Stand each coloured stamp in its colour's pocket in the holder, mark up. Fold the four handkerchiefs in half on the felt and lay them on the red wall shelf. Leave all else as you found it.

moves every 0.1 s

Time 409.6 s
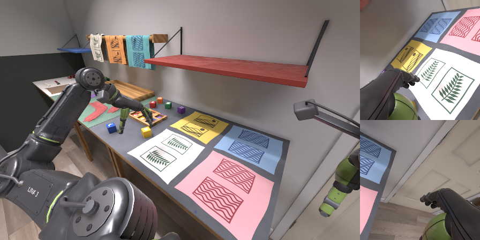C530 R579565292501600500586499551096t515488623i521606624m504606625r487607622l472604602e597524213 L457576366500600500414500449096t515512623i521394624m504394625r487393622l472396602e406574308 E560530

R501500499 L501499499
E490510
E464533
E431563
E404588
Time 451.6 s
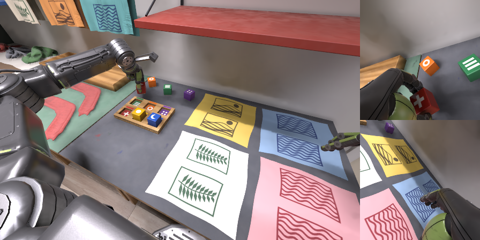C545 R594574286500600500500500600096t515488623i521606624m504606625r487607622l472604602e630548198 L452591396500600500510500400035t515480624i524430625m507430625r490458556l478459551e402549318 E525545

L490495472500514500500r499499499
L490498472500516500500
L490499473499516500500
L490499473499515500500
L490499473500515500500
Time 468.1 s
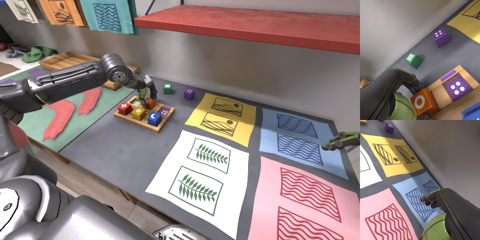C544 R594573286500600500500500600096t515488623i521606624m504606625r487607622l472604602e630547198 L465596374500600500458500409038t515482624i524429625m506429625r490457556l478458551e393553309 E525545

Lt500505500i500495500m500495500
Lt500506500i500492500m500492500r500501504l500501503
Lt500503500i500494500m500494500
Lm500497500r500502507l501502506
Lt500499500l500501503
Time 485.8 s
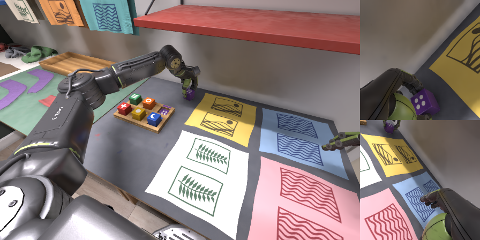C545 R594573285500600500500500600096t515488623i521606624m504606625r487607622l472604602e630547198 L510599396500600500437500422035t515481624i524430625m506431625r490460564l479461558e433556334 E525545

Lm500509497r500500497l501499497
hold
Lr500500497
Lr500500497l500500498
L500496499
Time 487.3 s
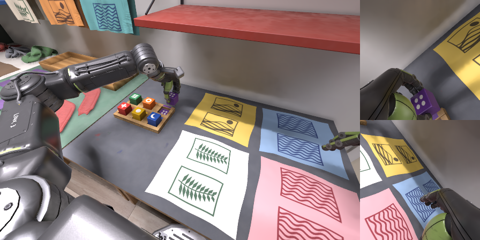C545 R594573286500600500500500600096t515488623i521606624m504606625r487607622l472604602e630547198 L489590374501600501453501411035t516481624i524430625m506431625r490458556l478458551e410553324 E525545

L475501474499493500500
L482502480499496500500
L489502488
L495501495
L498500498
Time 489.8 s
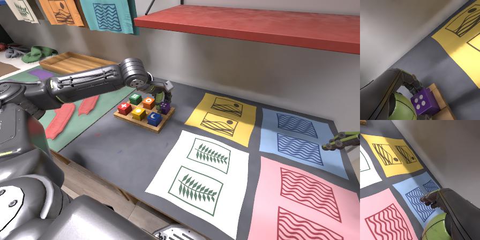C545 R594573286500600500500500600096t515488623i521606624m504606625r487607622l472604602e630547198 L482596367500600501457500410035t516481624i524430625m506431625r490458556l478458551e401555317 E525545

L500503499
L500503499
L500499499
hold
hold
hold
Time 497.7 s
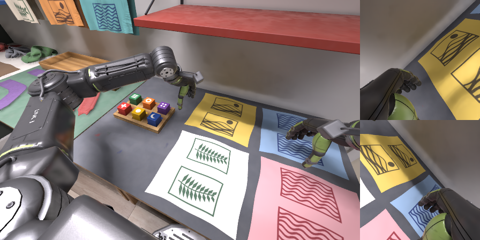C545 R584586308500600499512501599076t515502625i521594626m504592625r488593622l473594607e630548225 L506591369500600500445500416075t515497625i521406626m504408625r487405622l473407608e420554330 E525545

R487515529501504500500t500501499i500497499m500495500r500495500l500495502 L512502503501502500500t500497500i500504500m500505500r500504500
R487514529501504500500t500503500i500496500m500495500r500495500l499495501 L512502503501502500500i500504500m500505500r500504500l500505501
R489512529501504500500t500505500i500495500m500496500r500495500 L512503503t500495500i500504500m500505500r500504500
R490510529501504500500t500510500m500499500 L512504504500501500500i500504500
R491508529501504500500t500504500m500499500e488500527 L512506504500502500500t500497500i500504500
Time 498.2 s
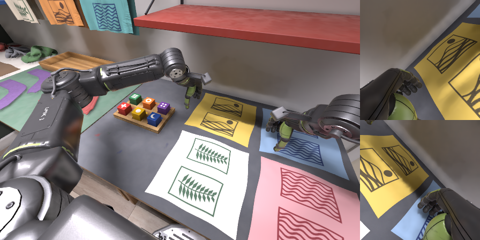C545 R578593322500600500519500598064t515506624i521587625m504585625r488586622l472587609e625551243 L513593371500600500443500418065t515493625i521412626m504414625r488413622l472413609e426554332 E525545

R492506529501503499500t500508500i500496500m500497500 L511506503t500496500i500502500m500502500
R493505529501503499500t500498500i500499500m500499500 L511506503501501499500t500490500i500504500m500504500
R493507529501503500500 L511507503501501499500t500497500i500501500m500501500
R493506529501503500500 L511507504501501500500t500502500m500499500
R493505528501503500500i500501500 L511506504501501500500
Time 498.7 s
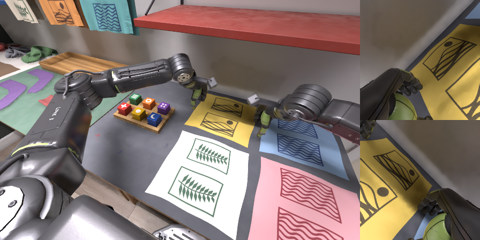C545 R574598341500600500525500597059t515510624i521584625m504584625r488585622l472587609e616552257 L520598374500600501441501419056t515487625i521416626m504417625r488415622l472413609e432556333 E525545

R494505525501503500500 L509505503500501500500
R495504520 L508504501500501500500
R496502513501502500500 L506502501
R498501508 L504501500
hold
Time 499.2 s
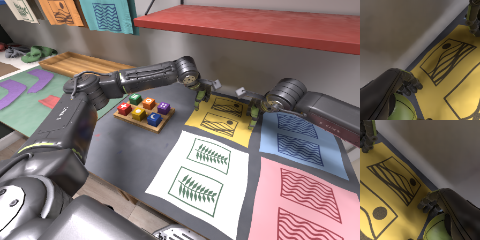C545 R572600351500600501529499596060t515509624i521584625m504584625r488585622l472587609e610553264 L523600376500600501440501420060t515490625i521416626m504416625r488415622l472413609e436558334 E525545

R500499500
hold
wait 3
R499498497
hold
hold
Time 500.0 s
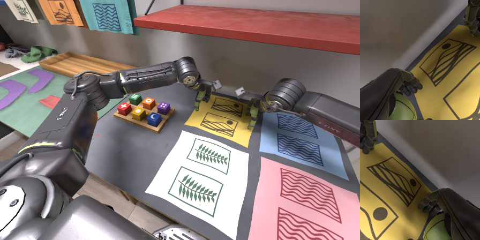C545 R571600351500600502529498596060t515509624i521584625m504584625r488585622l472587609e610553264 L523600376500600501440501420060t515490625i521416626m504416625r488415622l472413609e436558334 E525545

hold
R500501501 L500501500
R500504502 L499504500
R499505502 L499505500500501499500
R499504502 L499504500
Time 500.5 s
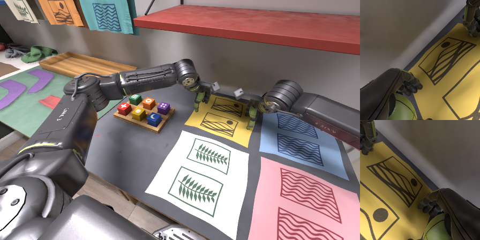C545 R571602352500600501529499596060t515509624i521584625m504584625r488585622l472587609e609554265 L523602376501600501439501420060t515490625i521416626m504416625r488415622l472413609e435559334 E525545

R500502501
hold
R500501499t500501500
hold
Rt500502500m500501500
L500501499
R500502499t501502500 L500502499
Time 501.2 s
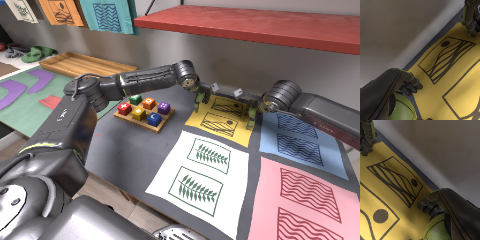C545 R571602353500600501529499596061t515508624i521584625m504584625r488585622l472587609e609555266 L523603376501600501439502421060t515490625i521416626m504416625r488415622l472413609e435559334 E525545

L500502500
R500503499t501503500 L500503500
L500503499
L500503499
hold
Rm500501501
Rt501503501
Rt501504501
hold
Rt502504500m500502500
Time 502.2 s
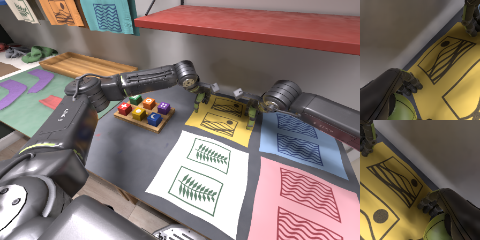C544 R571602353500600501529499596061t515509625i521584625m504584625r488585622l472587609e609555266 L523603377501600501439501421060t515491624i521416626m504416625r488415622l472413609e436559334 E525545

hold
Rt501503500i500498500m500499500r500493500l500494500
Rt501507500i500496500m500497500l500493500
R501503499499500500500t501506500r500494500
Rt501505500r500497500 L500504499500499501500
R500503499499500500500t500503500m500497500r500498500l500498500 L500503499499499501500
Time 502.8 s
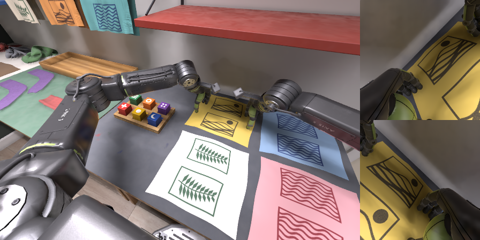C545 R571602353500600501529499596056t515511625i521580625m504583625r488578622l472580609e609555266 L524603377500600500440500420060t514491624i521416626m504416625r488415622l472413609e436559334 E525545

Ri500499500m500497500r500497500 L499503499499500501500
R500504498498500500500t500501500 L499503499499500501500
R500503498l500499500 L499503499499500501500
Rm500497500
R500504498l500499500 L499503499499500501500t501499500i501500500
Rm500497500r500499500
Lm499499501
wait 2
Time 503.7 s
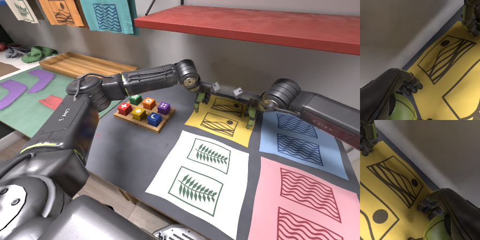C545 R571602353501600500529500596055t515511625i521580625m504583625r488575622l472577609e608554267 L524603377500600500439500420060t515491624i521416626m504416625r488415622l472413609e437559335 E525545

L499504499
Lt499500500m499498501
hold
Li500499500
Rt500500499 Lt500499500i500500499m500499500r500505500l500505500
Ri500501500r500502500l500501500 Lt500493500i500503500m500502500r500506500l500506500
R500504497500501500500t500501500i501500500m500500501r500505500l501504500 L499504499500500500500t501485499i499507500m500504500
Rt500506500i500497500m500499500r500501500l501500500 L499503499t502475496i499512499m500507499r500503500l500502500
R500503498t501512500i500494500m500496500 Lt502467494i499515498m500510499r500502500l500502500
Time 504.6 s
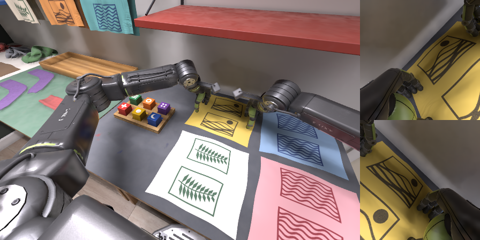C545 R571602353501600501529499596054t515512624i521580625m504584625r488578622l473580609e609555266 L524603377500600500439500421048t515483624i521422625m504419625r488421622l472419609e436559335 E525545

Rt501521497i499489499m500493499l500498500 Lt502472493i500514498m500511499r500506500l500505500
Rt502530494i500486498m500490499r500498500l500498500 Lt500489498m500509500r500509500l500509500
R500504498t502527493i500487497m500489498r500496500l500497500 L499503498t499503502i500506500m500507500r500510500l500509500
R500503497t501512497i500490498m500490499r500493500l500494500 Lt499508504i500501501m500507500r500508500l500508500
Rt500497502i500497500m500492500r500492500l500493500 Lt499509503i500499501r500506500l500506500
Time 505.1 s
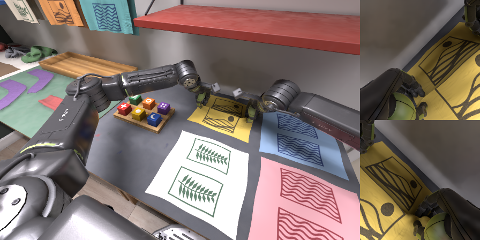C545 R571602353501600501529499596012t517543618i521563623m504576624r488572622l473575609e608554266 L524603377500600501439501421016t516462621i520435624m504427625r488432622l472430609e436559334 E525545

Rt499492503l500494500 L498504497t500506502i500499501
R500503497t499490503i500504501r500499500l500498500 Lt500507501i500497500m500504500r500499500l501500500
Rt499487503i500507502m500498501r500504500l500504500 Lt500510502i500494501m500501501r500494500l500494500
Rt499485503i500510502m500499501r500507500l500507500 Lt499512502i501492501m500499501r500491500l500491500
Lt499511502
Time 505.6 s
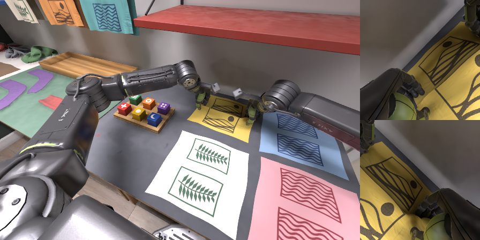C545 R571602353501600501529499596029t515528623i521568625m504575625r488571622l473573609e609554266 L524603377501600501439501421028t516472623i521430625m504427625r488430622l472428609e436559334 E525545

Rt500491501i500507500 Lt499511501i500496500
Rt500492501i500506500 Lt499512501i500498500
Rt500492501 Lt499512501m501499500
Rt500496501i500502500m500499500r500497500l500497500 L498504498t499509501i500502500m501501500r500502500l500502500
Rt500504500i500497500m500499500r500495500l500495500 Lt500501501i500501500m500501500r500506500l500506500
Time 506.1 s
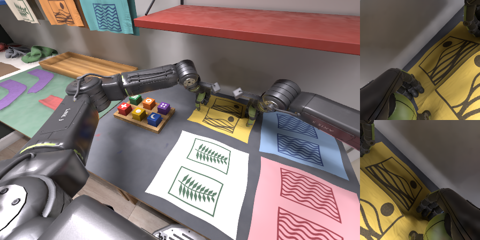C545 R571602353501600501529499596037t515523624i521575625m504574625r488574622l473576609e608554266 L524603377500600500439500421035t515477624i521427625m504427625r488426622l472425609e436559334 E525545

Rt501511498i500493499m500497499 Lt500494500i500503500m500502500
Rt501517496i500490499m500495499 Lt501490498i500505499m500503499
R500503498t502519495i500490498m500494499 Lt501488498i500506499m500505499
Rt501516495i500491498m500492499r500498500l500498500 Lt501485496i500507498m500506498r500502500l501501500
R500503498t501510497i500493499m500491499r500497500l500497500 Lt501486496i500507499m500507499l501502500
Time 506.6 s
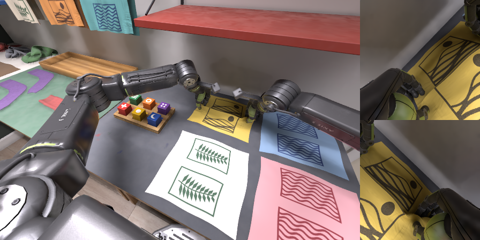C545 R571602353501600501529499596011t517542619i521563623m504573624r488569622l472571609e608554266 L524603377500600500439500421019t516465622i521433624m504429624r488432622l472430609e436559334 E525545

Rt500505499r500496500l500496500 Lt501487496i499508498m500507499r500503500l500503500
R500503497t500500501r500496500l500496500 Lt501493498
R500503497t499496502i500499500m500495500r500496500l500496500 Lt500499500i500505499m500504500r500503500l500503500
Rt499493503i500501501l500497500 Lt499505503i500500501r500503500l500503500
Rt499492503i500502501m500496500r500498500l500498500 Lt499508504i500497502m500502501
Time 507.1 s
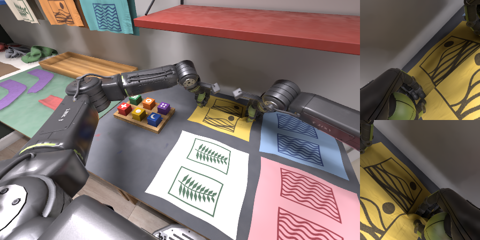C545 R571602353501600501529499596007t516543620i521560624m504569624r488563622l472565609e608554266 L524603377500600500439501421005t517456620i521440623m504433624r488436622l472435609e436559334 E525545

Rt499492503i500503501m500497500r500498500 Lt499508503r500502500l500502500
Rt499494502i500503501l500499500 Lt499506502m500503501r500503500l500502500
Rt500495502 Lt499504501l500502500
Rt500496501 Lt500504501i501498500
Rt500496501i500503501l500499500 Ll500501500
Lt500503501i500499501
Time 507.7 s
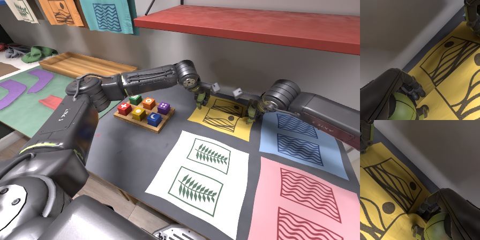C545 R571602353501600501529499596016t515535623i521563625m504569625r488561622l472563609e608554266 L524603377500600501439501421017t515466624i521436625m504434625r488440622l472438609e436559334 E525545

Rt500499500i500501500m500496500
Rt500502500i500499500 Lt500503501m500502500r500498500l500498500
Rt501510497i500496499m500494499 Lt500498500i500501500m500501500r500500499l501500500
R500503497t502519492i500490497m500491498 Lt501488497i500507498m500504499
Rt503522490i499488496m500489497r500499500 Lt502479492i500511496m500507497r500501500
Rt502514493i499492497l500499500 L498503498t502481492i499512496r500501500l500501500
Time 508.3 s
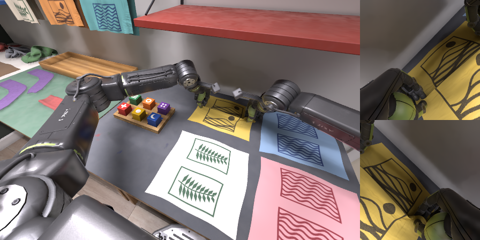C545 R571602353501600501529499596000t516545620i521559624m505562623r488561622l472563609e608554266 L524603377500600500439500421001t516455621i521442624m504436624r488440621l473438609e436559334 E525545

Rt502515493i499490496m500493498r500498500 Lt502482492i499510497m500509498l500501500
R501503498t502516493i500489496m500495499l500498500 L499502498t502485493i499511496m500505499r500501500
Ri500488496r500498500 Lt503485493i500512496r500501500l500501500
Rt502516492i500487496l500498500 L499503499t503483492i500514495m500504499r500502500l500502500
Rt502517492m500495499r500498500 Lr500502500l500502500
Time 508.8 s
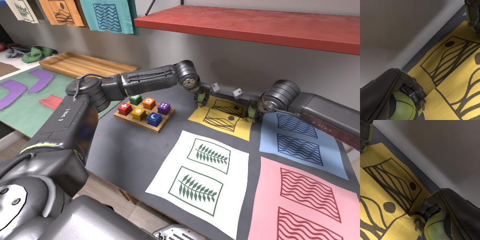C545 R571602353501600501529499596000t516546620i521560624m504560624r488558622l472560609e609555266 L523603377500600500439500421000t516453620i521440624m504443623r488442621l473440609e436560334 E525545

Ri499486495m500494498l500498500 Lr500502500l500502500
Rt502518491r500498500 Lt502483491i499515495m500504499r500502500l500502500
Ri499485495
Lt502482491i498516494
Rm500494498l501499500 Lr500501500l500501500
Rt502519491r500499500 Lm500503499r500501500l500501500
Li499517494
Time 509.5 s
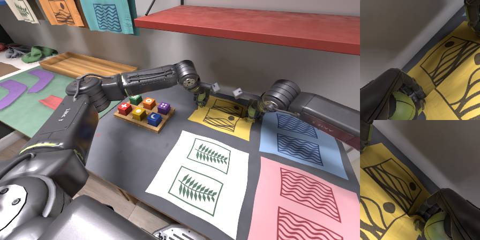C544 R571602353500600501529499596000t516546621i521559625m504559625r488556622l473558609e609555267 L524603377500600500439500421000t515453620i520440625m504445623r488445621l472443609e436560335 E525545

Ri499485494m500494497l500499500 Lr500501500
R501503498t502520490i499484494r500499500 L499503500500499500500
R501501498500500500500m501493497l500499500 L499502499t504481490m501504499l500501500
R501499498502500499500 L499499499502500499500r500501500
R500495498504500499500 L498495499503500498500t504480490
R500490498505500499500 L498490498504500497500i500517493
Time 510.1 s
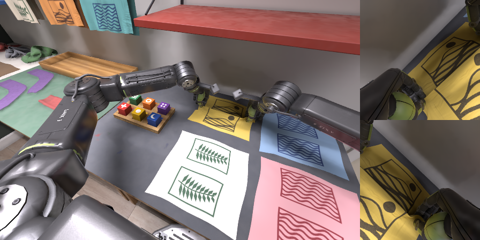C545 R571602352501600503529496596000t516546621i521560625m505558624r488555622l473557609e609554265 L523603376502600502440503420000t515453621i520440625m505447623r488446621l472444609e435560334 E525545

R500487498506500498500 L499487497505500497500i500518493l500501500
R500486497506500498500 L500486498505500496500t503485492m500503498r500501500
R500487497506500498500 L500487498505500496500
R500488498506500499500 L499488498505500496500
R500489498505500499500 L499488499505500497500
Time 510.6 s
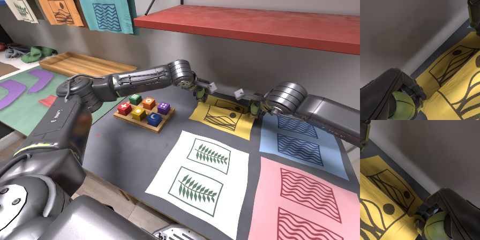C545 R571595352504599515529485594000t516546621i521560625m505558624r488555622l473557609e612553263 L523596376509599512440515421000t515448619i521443625m504446623r488447621l472445609e430559333 E525545

R500490499504500499500 L500490498504500498500
R500493499503500499500 L500493498502500498500
L500496499501500499500
hold
hold
hold
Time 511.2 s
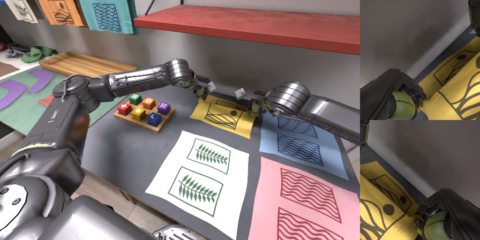C545 R571592352506598519529480594000t516546621i521560625m505558624r488555622l473557609e612552262 L523593376512598516441520422000t515448619i521443625m504446623r488447621l472445609e429559332 E525545

R500496499502500499500 L500496499502500499500
R500492499504500499500 L500493499503500497500
R501488500507500498500 L500488500505500495500
R501484500509500497500 L501484500508500494500
R501481501511500497500 L501481500509500493500
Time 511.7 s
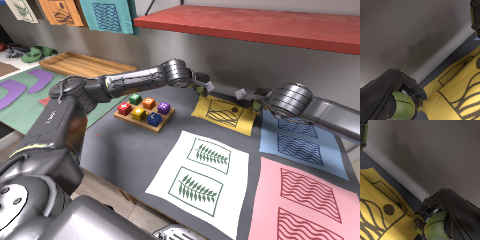C545 R571588353509596528528471591000t516546621i521560625m505558624r488555622l473557609e613551261 L524589377518595524442530424000t515448619i521443625m504446623r488447621l472445609e427559331 E525545

R501479501512500497500 L501480501510500493500
R502479501512500496500 L501479501510500493500
R502480501512500496500 L501480501509500492500e492501497
R501482501511500497500 L500481501509500493500e492501497
R501483501510500497500 L500482501509500494500e496501498
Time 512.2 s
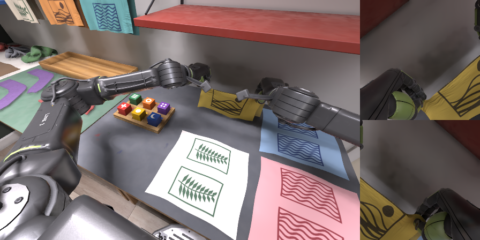C545 R572577355515586548525450583000t516546621i521560625m505558624r488555622l473557609e615551258 L524578379530586540448550431000t515447619i521443625m504446623r488447621l472445609e423560330 E525545

R501487500508500498500 L501487500506500495500
R501492500505500499500 L501492500504500497500
L500495500502500498500
R500498499
hold
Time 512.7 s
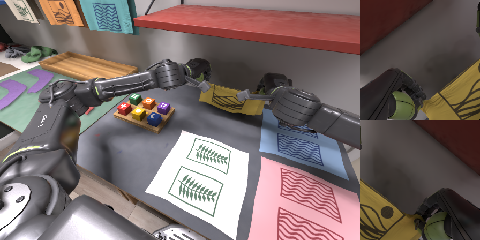C545 R573573356517582555524443578000t516547621i521560625m505558624r488555622l473557609e616551258 L525574380535582546451558435000t515447619i521443625m504446623r488447621l472445609e421561329 E525545

hold
hold
hold
L501499498
hold
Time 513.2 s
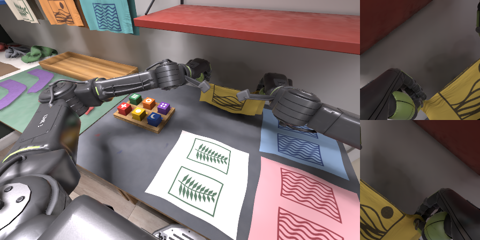C545 R573573356517582555524443578000t516547621i521560625m505558624r488555622l473557609e616551258 L525574380535582546451558435000t515447619i521443625m504446623r488447621l472445609e421561329 E525545

hold
L500499498
hold
hold
hold
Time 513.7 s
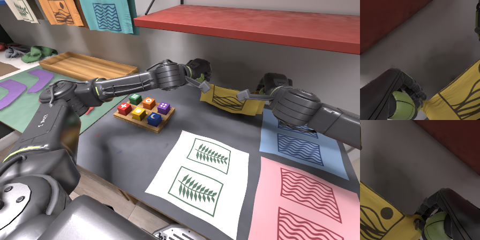C545 R573573356517582555524443578000t516547621i521560625m505558624r488555622l473557609e616551258 L525574379535582546451558435000t515447619i521443625m504446623r488447621l472445609e421561329 E525545

hold
hold
hold
hold
R500500497 L499500498500500501500
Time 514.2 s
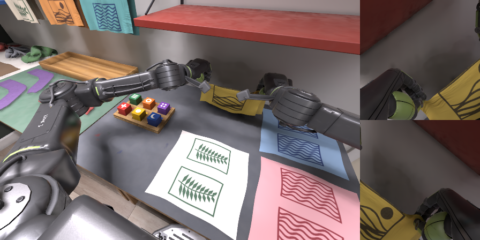C545 R573573356517582555524443578000t516547621i521560625m505558624r488555622l473557609e616551258 L525574379535582546451558435000t515447619i521443625m504446623r488447621l472445609e421561329 E525545

R499502496499500500500 L499502496499500501500
R498506494498500500500 L498505493499500501500
R497508491498500500500 L496508491498500502500
R496509490497500501500 L496509490497500502500
R496509490496500501500 L496509490497500503500
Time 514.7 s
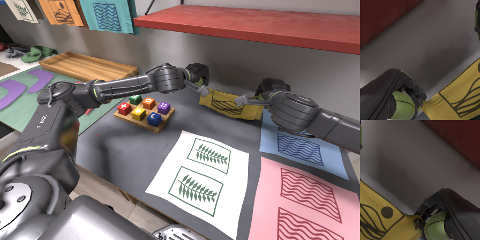C545 R571577352516584552524446580000t516546621i521560625m505558624r488555622l473557609e616552257 L523578376533584543449554433000t515447619i521443625m504446623r488447621l472445609e420561329 E525545

R496510489496500501500 L496509490497500503500
R495510489496500502500 L496509489497500503500
R495509489496500502500 L495509489496500503500
R496508489496500501500 L495509489496500503500
R495509489495500501500 L496509489496500503500
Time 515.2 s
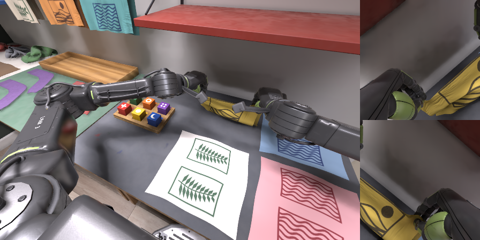C545 R569583347514588545526453584000t516546621i521560625m505558624r488555622l473557609e617553257 L520584370528589537447547429000t515447619i521443625m504446623r488447621l472445609e418562328 E525545

R495509489495500501500 L496509489496500503500
R495509489495500502500 L496509489496500503500
R496509489495500502500 L495509489496500503500
R496509490495500502500 L495509490496500504500
R496509490495500501500 L496509490495500504500
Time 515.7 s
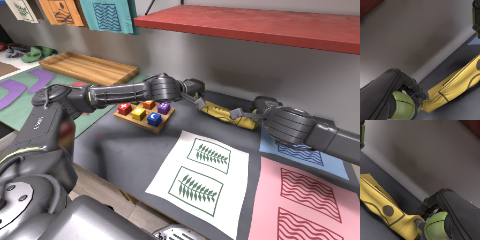C545 R566588342512592537527461588000t516547621i521560625m505558624r488555622l473557609e617554257 L518589365523592531444539426000t515447619i521443625m504446623r488447621l472445609e417562327 E525545

R496509490494500501500 L496509490495500504500
R496509490494500502500 L496509490496500503500
R495509489494500502500 L496509490496500503500e499497500
R495509489494500502500 L496509489495500504500
R495509490495500502500 L496509489495500504500
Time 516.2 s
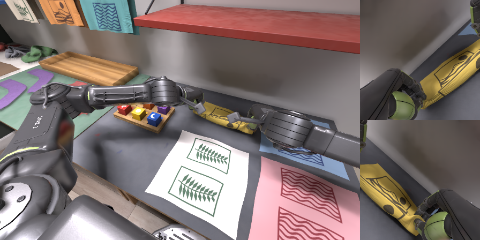C545 R563594335508596526528473592000t516547621i521560625m505558624r488555622l473557609e616555257 L515595359516596522442527423000t515447619i521443625m504446623r488447621l472445609e417561327 E525545

R496509490495500502500 L496509490496500504500
R496509489494500501500 L495509489496500504500
R496508489494500501500 L495508489495500503500
R495506488495500502500 L495506489496500503500
R495504488496500501500 L495503489497500503500
